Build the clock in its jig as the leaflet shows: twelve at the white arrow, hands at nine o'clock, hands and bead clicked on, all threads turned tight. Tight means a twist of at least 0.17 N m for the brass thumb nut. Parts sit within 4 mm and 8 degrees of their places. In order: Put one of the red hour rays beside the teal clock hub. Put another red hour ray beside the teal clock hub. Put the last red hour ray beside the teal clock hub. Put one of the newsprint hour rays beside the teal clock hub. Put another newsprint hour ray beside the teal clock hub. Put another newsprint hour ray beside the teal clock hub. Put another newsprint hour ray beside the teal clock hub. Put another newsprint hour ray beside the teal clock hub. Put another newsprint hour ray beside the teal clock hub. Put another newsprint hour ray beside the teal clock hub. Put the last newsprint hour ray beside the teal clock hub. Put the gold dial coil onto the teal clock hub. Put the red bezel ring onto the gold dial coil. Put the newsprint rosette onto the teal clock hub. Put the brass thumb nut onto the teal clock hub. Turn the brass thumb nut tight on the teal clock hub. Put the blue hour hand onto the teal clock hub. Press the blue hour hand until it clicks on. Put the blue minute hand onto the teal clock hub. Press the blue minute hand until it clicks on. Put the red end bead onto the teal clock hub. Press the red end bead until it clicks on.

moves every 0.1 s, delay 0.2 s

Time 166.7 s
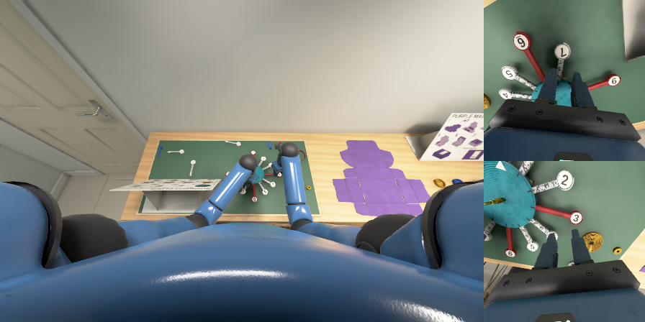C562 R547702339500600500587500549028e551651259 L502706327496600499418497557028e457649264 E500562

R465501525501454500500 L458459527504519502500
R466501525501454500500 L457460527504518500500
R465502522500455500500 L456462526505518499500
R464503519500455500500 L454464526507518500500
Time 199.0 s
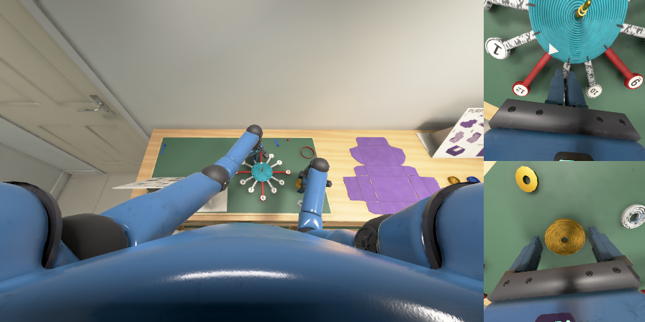C562 R583715326500600500461500408084e554652252 L517709362504600492412500452010e476628300 E500562

hold
R500500500500501500460 L500499500500500500518
R500500499500501500460
R500499499500500500460
R500499500
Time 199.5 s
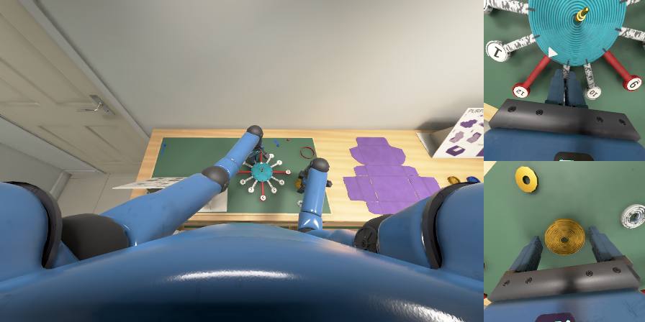C562 R583715326500600500460500408084e554652251 L517709361505600492413500452010e475628300 E500562

hold
R500500500500500500460
R500498500500500500490 L500498500
R500489500500500500490 L500489500
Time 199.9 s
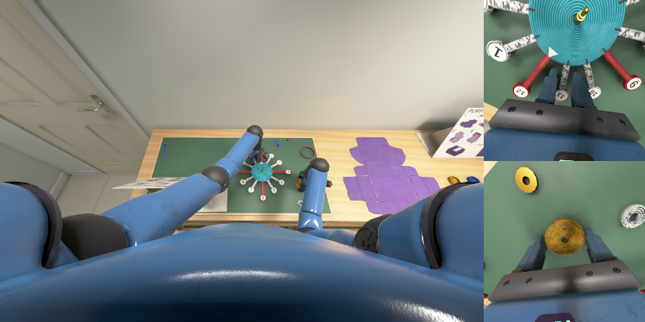C562 R583715326500600500460500408069e554652252 L517708362505600492413500452028e476628300 E500562

R498478500500501500490 L498477500
R489473503500504500500 L490468505501499501500
R477473507500509500500 L480463512501497502500
R463478513499516500500 L470461520502494503500
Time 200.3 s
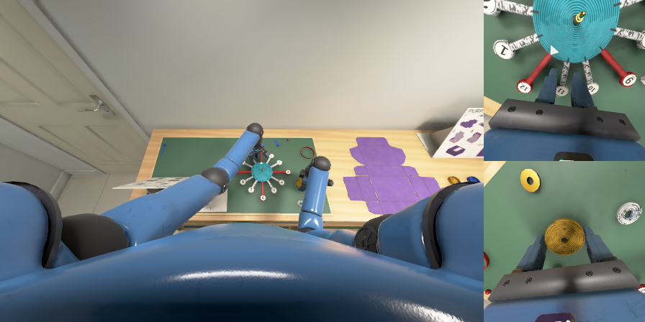C562 R582710326500600500459500409069e554652251 L517703362505600492413500452028e474629299 E500562

R451483517499520501500 L464461525503493503500
R446482519500521501500 L461461526503493502500
R446478518500522501500 L462460524502492502500
R446477517501522501500 L467462519502493501500
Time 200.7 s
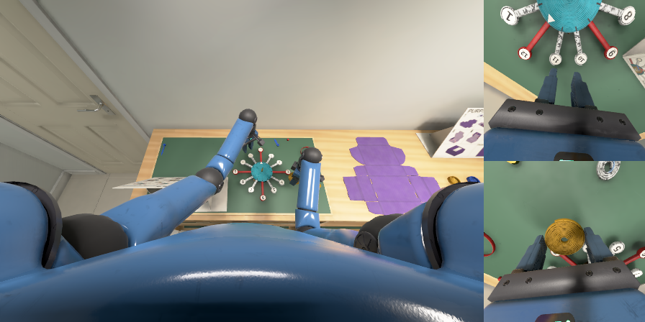C562 R567701332500600500441500419069e553652254 L505686370502600496416499445028e470630301 E500562

R446478516501522501500 L474467515502495501500
R450479515501520501500 L481482510501496501500
R455481513501518501500 L487497507501497501500
R466492508500514500500 L493509503
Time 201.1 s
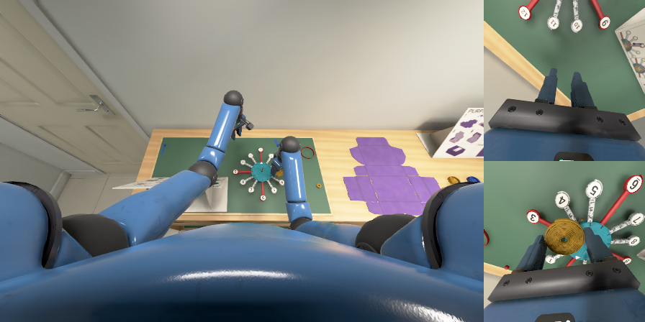C562 R544691340500600501418501443069e551651261 L491670379501600499422500437028e465628305 E500562

R477504503499510500500 L498514501
R488512500 L500510500
R497514499
R501509499500500500500
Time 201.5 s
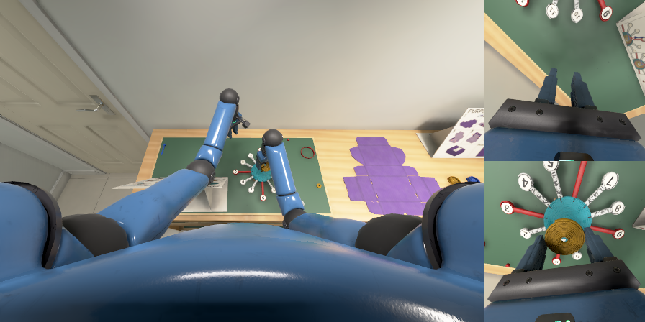C562 R528688343501600501407501463069e546649267 L487673381500600500424500435028e463628306 E500562

hold
R500500500
L500500500
hold
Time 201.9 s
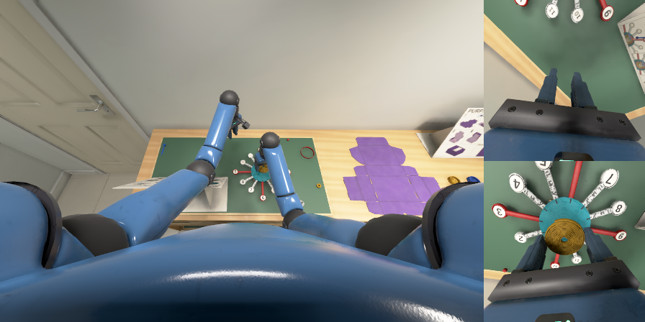C562 R527691343501600501407501463069e546649267 L487673381500600500424500435028e463628306 E500562

R500501500
R499503500
R499508500
R500513500
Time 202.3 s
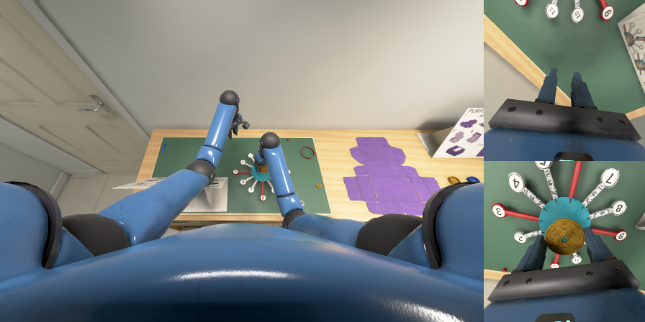C562 R527692343501600501407501463069e546649267 L487673381500600500424500435028e463628306 E500562

R500514500
R500513500
R500511500
R500509500
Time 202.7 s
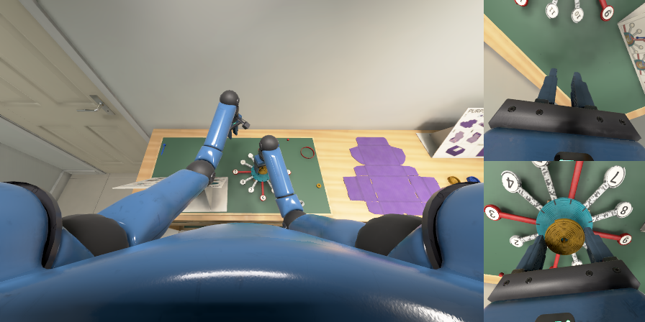C562 R527698343501600500407501463069e547650266 L487673381500600500424500435028e463628306 E500562

R500504500
hold
hold
R500506499
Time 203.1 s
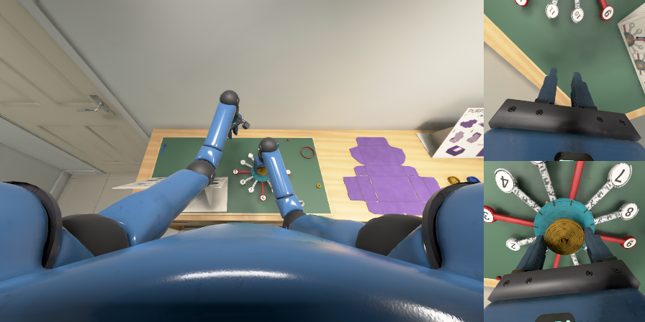C562 R527701344501600501407501463069e547650266 L487673381500600500424500435028e463628306 E500562

R500512499
R500512500
R500510500
R500505500
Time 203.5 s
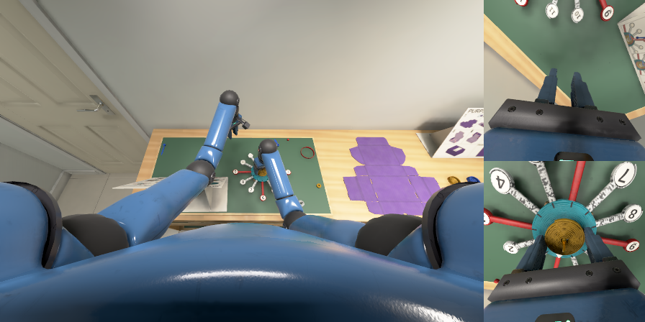C562 R527704343501600500407501463069e547650266 L487673381500600500424500435028e463628306 E500562

hold
hold
R500500500500500500525
hold
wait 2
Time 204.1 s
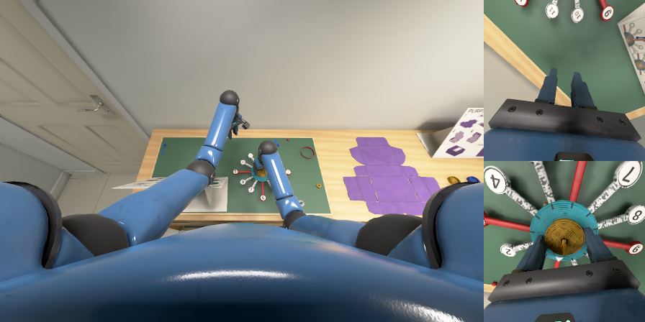C562 R527706344500600501407501463069e547650266 L487673381500600500424500435028e463628306 E500562

hold
hold
R500493499
R500481499
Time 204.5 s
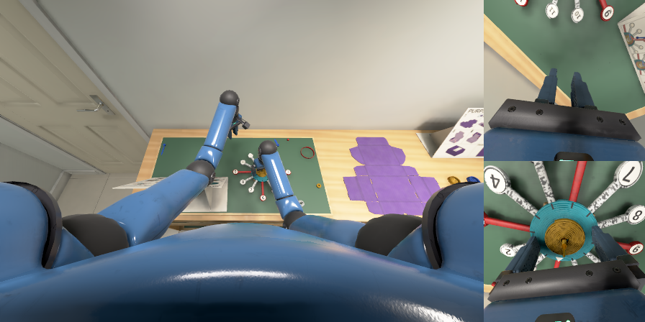C562 R527706344500600501407501463094e547650266 L487673381500600500424500435028e463628306 E500562

R500470500
R500463500
R504464503500502500500
R512473509500505500500
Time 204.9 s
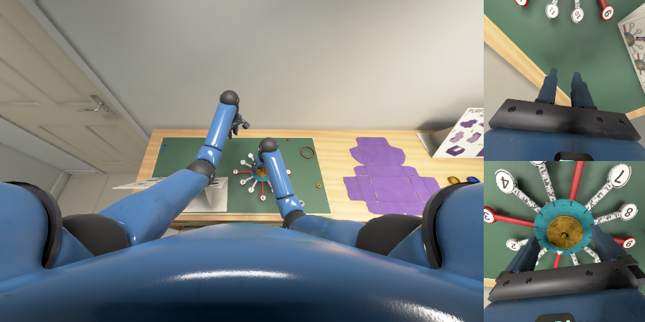C562 R527698343500600501407501463094e547650266 L487673381500600500424500435028e463628306 E500562

R525489517500509500500
R540505523499514499500
R550513526498517499500
R555513528499518499500
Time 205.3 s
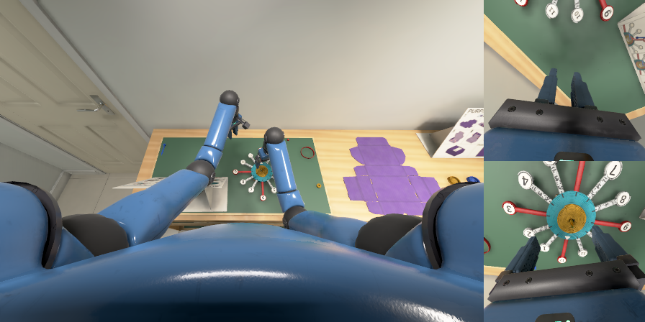C562 R533687347500600501404501470094e547648271 L488673381500600500424500435028e463628306 E500562

R558511529501518499500
R558509529502518499500
R558508528502518499500
R559509527503517499500
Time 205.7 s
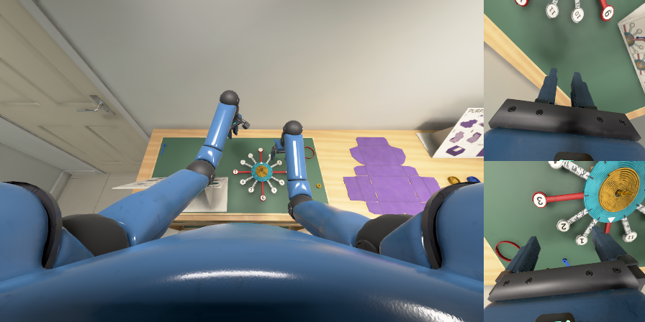C562 R557693359501600499400501497094e553645280 L487673381500600500424500435028e463628306 E500562

R559508526504516499500
R559504526505516499500
R553504524506515499500
R541510518505511499500
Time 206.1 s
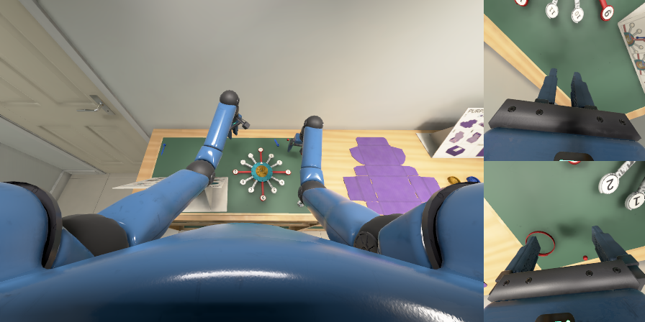C562 R586697372502600503403501526094e566637294 L487673381500600500424500435028e463628306 E500562

R526516511504507499500
R511518505
R501515501501501499500
hold
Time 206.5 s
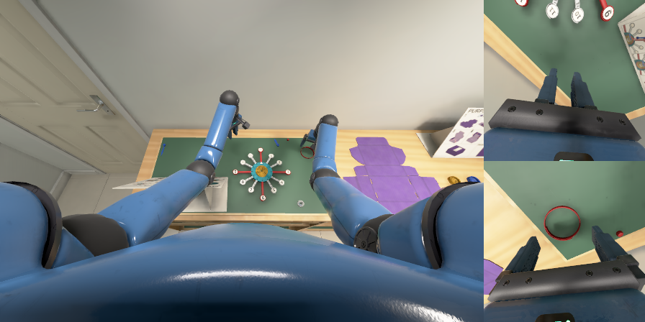C562 R601701378503600508408500539094e571632299 L487673381500600500424500435028e463628306 E500562

R499501500
R500500500
hold
hold
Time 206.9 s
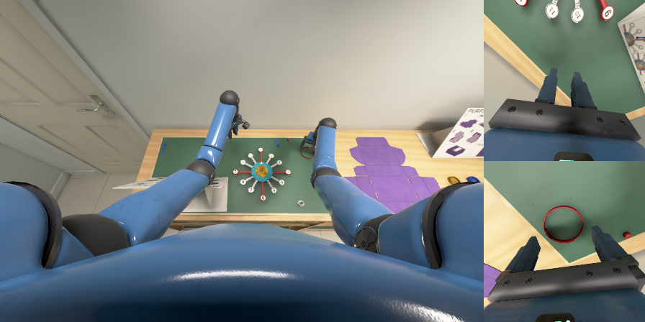C562 R601705379504600509408500540094e572631300 L487673381500600500424500435028e463628306 E500562

R500510500
R500521500
R500523500
R500519500
R500511500
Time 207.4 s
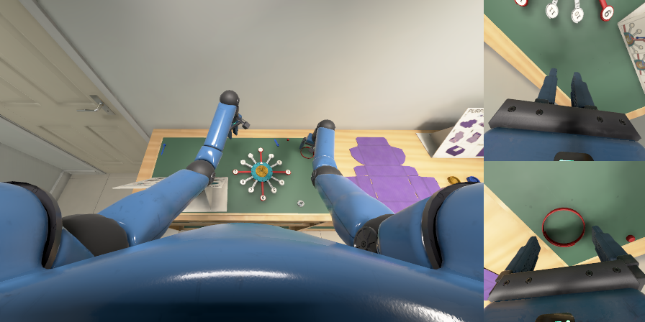C562 R602711379504600509408500540094e573629302 L487673381500600500424500435028e463628306 E500562

hold
hold
hold
R500499500500500500460
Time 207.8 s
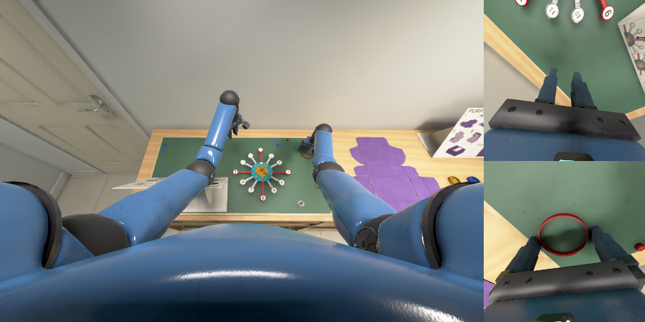C562 R601715379504600509408500540094e573628303 L487673381500600500424500435028e463628306 E500562

R500499500500500500460
R500500500500500500460
hold
R500499500500500500460
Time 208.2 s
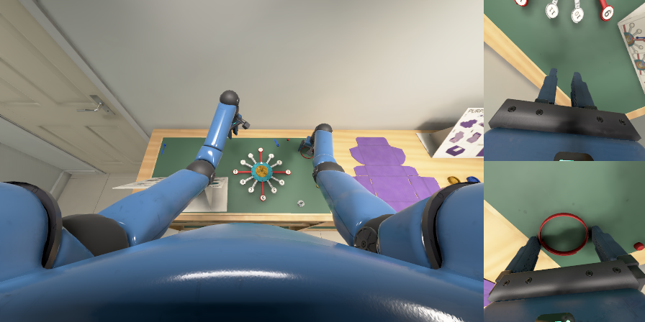C562 R601715379504600509408500540091e573628303 L487673381500600500424500435028e463628306 E500562

R500499500500500500490
R500498500500500500490
R500488500500500500490
R497478499
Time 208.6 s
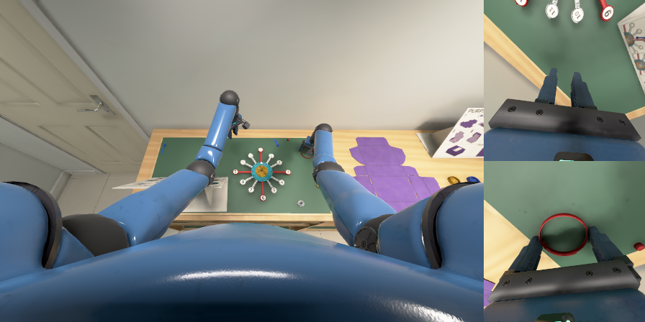C562 R601715379504600509408500540086e573628303 L487673381500600500424500435028e463628306 E500562

R485474493499498500500
R471476486497496501500
R456483480495494501500
R446489476495493500500
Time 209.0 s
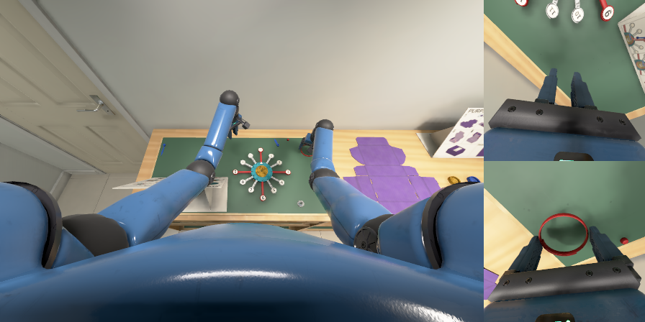C562 R597706377504600508408501538086e570632299 L487673381500600500424500435028e463628306 E500562

R442488474496493500500
R442484474497492501500
R442483473499492501500
R443484472500492501500
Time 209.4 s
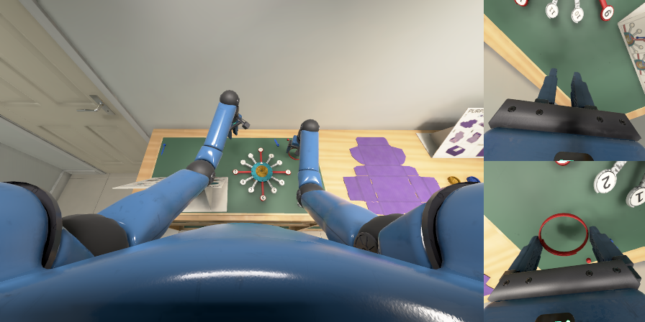C562 R574699367503600503404502528086e560641288 L487673381500600500424500435028e463628306 E500562

R444484472501491501500
R444484472501491501500
R446482473502491501500
R450482474503490501500
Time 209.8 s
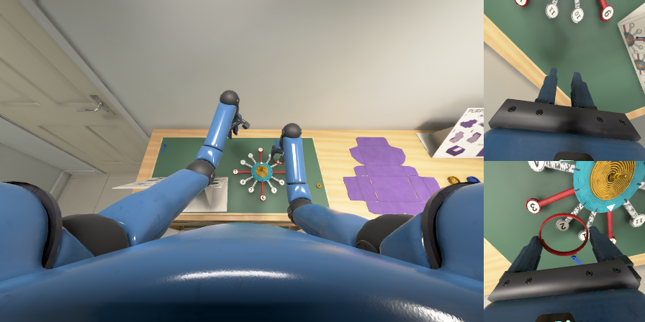C562 R550692356502600504401502516086e552647276 L487673381500600500424500435028e463628306 E500562

R459491478503492501500
R471502483502494501500
R484511490
R494516496
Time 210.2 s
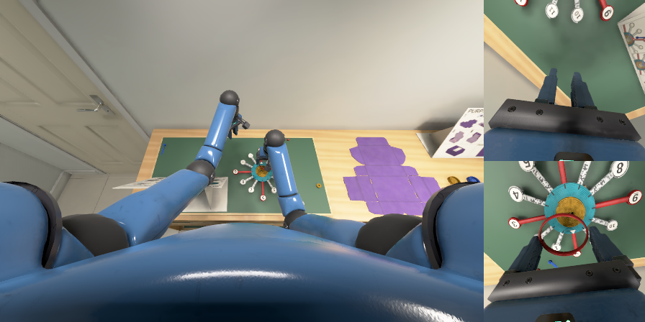C562 R530686346501600509400501504086e547650267 L487673381500600500424500435028e463628306 E500562

R499511500
R500503500501500500500
hold
hold
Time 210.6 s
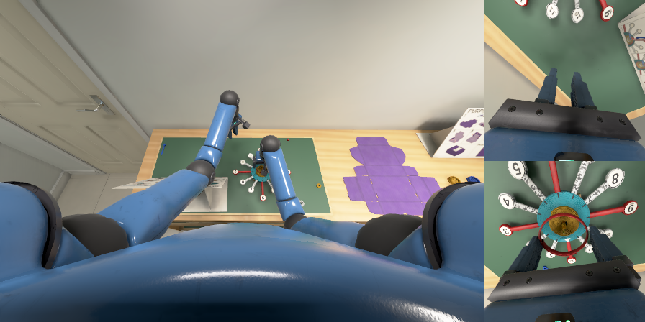C562 R527691344500600509400500502086e547650263 L487673381500600500424500435028e463628306 E500562

R500501500
R500504500
R500509500
R500513500
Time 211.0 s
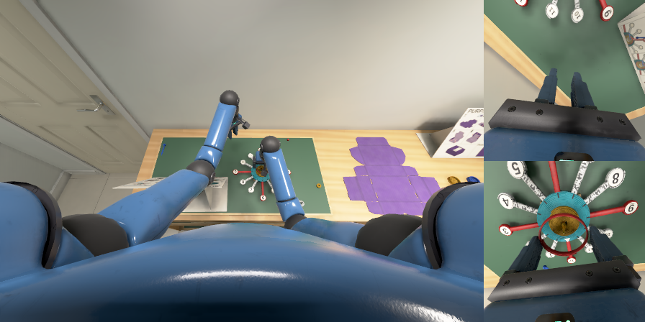C562 R527692344501599510400500502086e547650263 L487673381500600500424500435028e463628306 E500562

R500514500
R500514499
R500513499
R500513500
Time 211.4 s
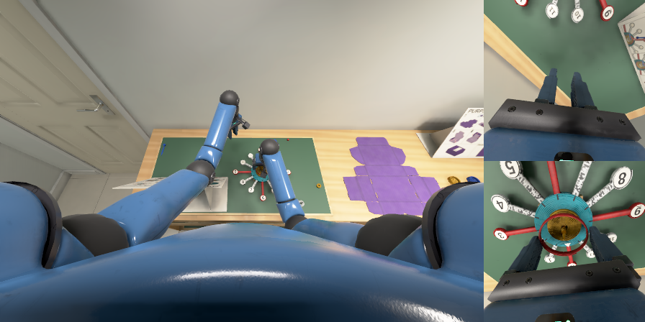C562 R527697344501599510400500502086e547650262 L487673381500600500424500435028e463628306 E500562

R500512500
R500511500
R500509500
R500507500
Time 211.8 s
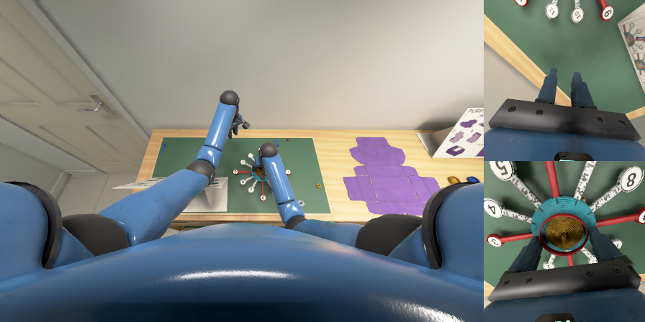C562 R527704344501599510400500502086e548651261 L487673381500600500424500435028e463628306 E500562

hold
hold
R500500500500500500510
hold
hold
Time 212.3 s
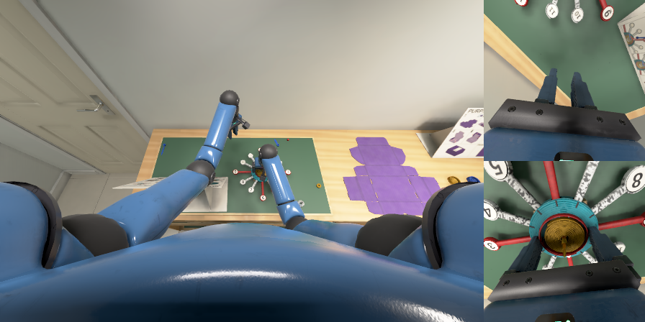C562 R527705344501599510400500502086e548651261 L487673381500600500424500435028e463628306 E500562

hold
hold
hold
R500498499
R500488499
